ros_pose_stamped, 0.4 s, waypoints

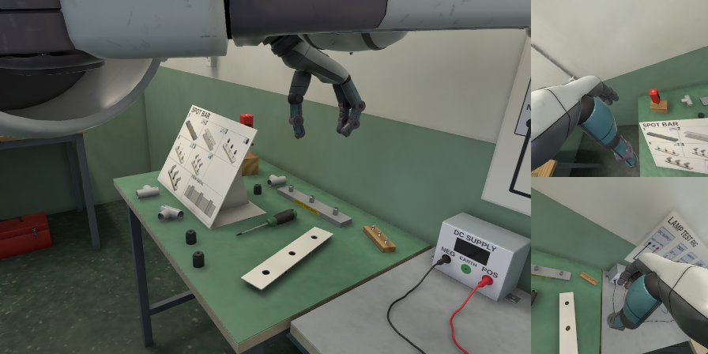R 540 -245 334, -1 -9 -100, 67 -74 6, 71, tips 22 13 153, 30 104 155, 6 104 155. L 775 373 490, 0 0 -100, -100 0 0, 119, tips 22 14 152, 30 -130 154, 6 -130 154. Base. Camera -121 -499 496, 81 46 -37, 51 -86 4
right_pose: {position: {x: 0.5400, y: -0.2446, z: 0.3335}, orientation: {x: 0.932, y: 0.360, z: -0.021, w: 0.043}}
right_gripper: {position: 0.0705}
right_thumb: {thumb_x: 0.0216, thumb_y: 0.0130, thumb_z: 0.1532}
right_index: {index_x: 0.0297, index_y: 0.1035, index_z: 0.1549}
right_middle: {middle_x: 0.0058, middle_y: 0.1044, middle_z: 0.1545}
left_pose: {position: {x: 0.7747, y: 0.3730, z: 0.4899}, orientation: {x: 0.707, y: -0.707, z: 0.000, w: 0.001}}
left_gripper: {position: 0.1190}
left_thumb: {thumb_x: 0.0215, thumb_y: 0.0137, thumb_z: 0.1519}
left_index: {index_x: 0.0299, index_y: -0.1297, index_z: 0.1536}
left_middle: {middle_x: 0.0058, middle_y: -0.1301, middle_z: 0.1545}
base: {forward: 0.0000, left: 0.0000, turn_left: 0.000}

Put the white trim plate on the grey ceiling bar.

right_pose: {position: {x: 0.5225, y: -0.2114, z: 0.2009}, orientation: {x: 0.992, y: 0.120, z: -0.039, w: 0.028}}
right_gripper: {position: 0.0743}
right_thumb: {thumb_x: 0.0216, thumb_y: 0.0106, thumb_z: 0.1532}
right_index: {index_x: 0.0298, index_y: 0.1054, index_z: 0.1549}
right_middle: {middle_x: 0.0058, middle_y: 0.1054, middle_z: 0.1545}
left_pose: {position: {x: 0.7752, y: 0.3735, z: 0.4906}, orientation: {x: 0.707, y: -0.707, z: 0.001, w: 0.001}}
base: {forward: 0.0000, left: 0.0001, turn_left: 0.000}
